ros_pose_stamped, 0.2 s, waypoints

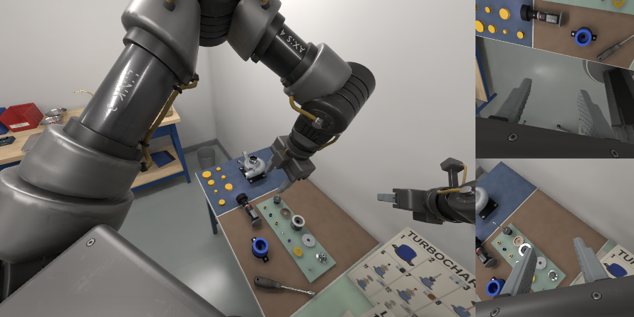R 588 -203 416, 60 22 -77, 34 -94 0, 50. L 465 108 451, -3 29 -96, -61 -76 -22, 60. Base. Camera 123 39 825, 65 36 -67, 49 -87 0
right_pose: {position: {x: 0.5884, y: -0.2029, z: 0.4161}, orientation: {x: -0.926, y: -0.163, z: -0.336, w: 0.060}}
right_gripper: {position: 0.0503}
left_pose: {position: {x: 0.4646, y: 0.1080, z: 0.4507}, orientation: {x: -0.937, y: 0.316, z: 0.059, w: 0.135}}
left_gripper: {position: 0.0604}
base: {forward: 0.0000, left: 0.0000, turn_left: 0.000}

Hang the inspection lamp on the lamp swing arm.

right_pose: {position: {x: 0.5886, y: -0.2019, z: 0.4160}, orientation: {x: -0.926, y: -0.163, z: -0.335, w: 0.059}}
left_pose: {position: {x: 0.4782, y: 0.1219, z: 0.4364}, orientation: {x: -0.906, y: 0.390, z: 0.067, w: 0.150}}
base: {forward: 0.0001, left: 0.0000, turn_left: 0.000}
